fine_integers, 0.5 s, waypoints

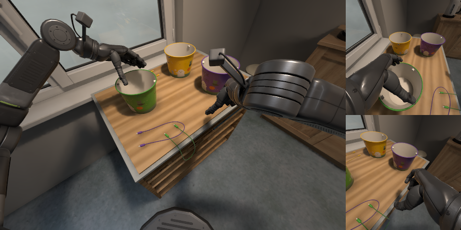R 530 -66 158, 17 39 -90, 91 -41 -1, 41, tips 15 4 124, 16 76 108, 6 44 74, -10 40 66, -21 39 59. L 628 226 193, -11 -56 -82, -98 20 0, 96, tips 15 21 119, 21 -108 123, 4 -109 124, -13 -109 120, -28 -107 101. Base. Head 9 34. Camera 230 14 460, 61 12 -78, 14 -99 -4
53036,-6555,15757,-23883,-15499,-5343,4092,1522,396,12415,1602,7589,10840,601,4388,7404,-976,4017,6621,-2100,3940,5942,62803,22576,19309,16508,-20328,5284,9600,1485,2078,11855,2094,-10816,12269,395,-10877,12405,-1253,-10937,12006,-2830,-10674,10068,0,0,0,1485,6010

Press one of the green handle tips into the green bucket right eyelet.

51065,2974,7613,-26285,-14149,-3668,1588,1672,2481,10640,1784,6479,10795,603,4387,7395,-979,4034,6651,-2078,3949,5948,62782,22589,19321,16492,-20343,5287,9600,1482,1291,12292,2090,-10658,12455,397,-10692,12594,-1255,-10738,12085,-2812,-10516,10162,0,5,0,1490,6007
